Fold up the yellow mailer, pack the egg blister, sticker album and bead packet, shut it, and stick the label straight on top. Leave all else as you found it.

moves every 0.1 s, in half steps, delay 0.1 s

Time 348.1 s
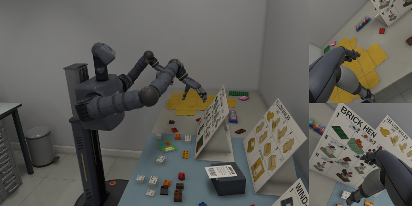C521 R552625583500600500596500474096t515488623i521606624m504606625r487607622l472604602e492596519 L511629682500600500404500526096t515512623i521394624m504394625r487393622l472396602e443635726

hold
R500496500 L500496500
R500484500e500484500 L500484500e500484500
R499470498e500468500 L500470500e497468499
R499456498e500458500 L499456498e500458500
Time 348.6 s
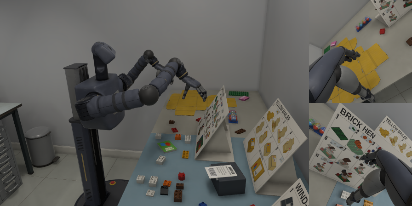C521 R552623583500600500596500474096t515488623i521606624m504606625r487607622l472604602e492595520 L512627682500600500404500526096t515512623i521394624m504394625r487393622l472396602e443633726

R499448498e499454503 L497446499e507454500
R500448500e499452503 L500448500e507454500
R500452500e498454501 L500454500e503454501
R500460500e500460500 L500460500e500460500
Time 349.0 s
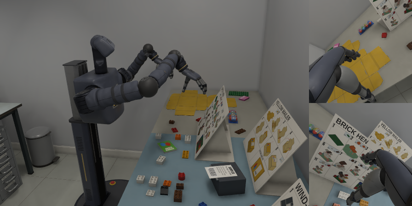C521 R552612583500600500596500473096t515488623i521606624m504606625r487607622l472604602e492585520 L511616682500600500404500526096t515512623i521394624m504394625r487393622l472396602e444624726

R500460500e500460500 L499460498e500460500
R500460500e500460500 L499460498e500460500
R500462500e500462500 L500462500e497462499
R497460499e500460500 L500460500e498460501
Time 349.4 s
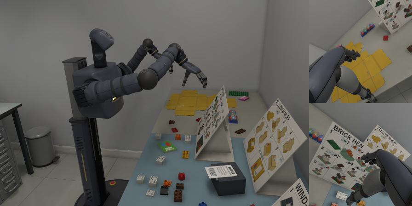C521 R552603583500600500596500474096t515488623i521606624m504606625r487607622l472604602e491576520 L511608682500600500404500526096t515512623i521394624m504394625r487393622l472396602e444615726

R497462499e500462500 L500462500e500462500
R499468498e501466497 L500468500e497466499
R502478499e502472496 L500478500e489472497
hold
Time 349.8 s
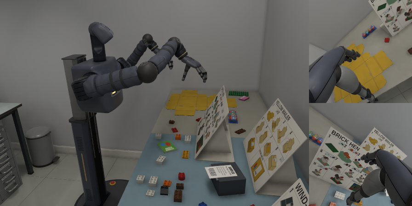C521 R552596583500600500596500474096t515488623i521606624m504606625r487607622l472604602e492568520 L511600682500600500404500526096t515512623i521394624m504394625r487393622l472396602e444607726

R500500500
hold
hold
hold
